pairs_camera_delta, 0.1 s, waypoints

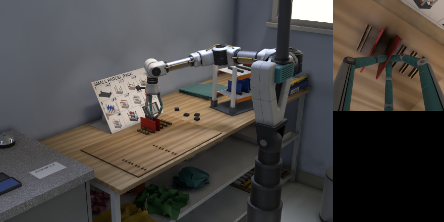R -74 39 2350, 1 93 36, 67 -27 69, 0, tips 0 -9 199, 5 3 199, -4 3 199. Base. Camera 945, 0 -93 -36

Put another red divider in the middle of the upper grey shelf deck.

position x=+6 y=-43 z=-12 grip=+3 thumb thumb_x=+0 thumb_y=+11 thumb_z=-4 index index_x=-13 index_y=-8 index_z=-6 middle middle_x=+14 middle_y=-9 middle_z=-7 | base forward=+0 left=+0 turn_left=+0.0
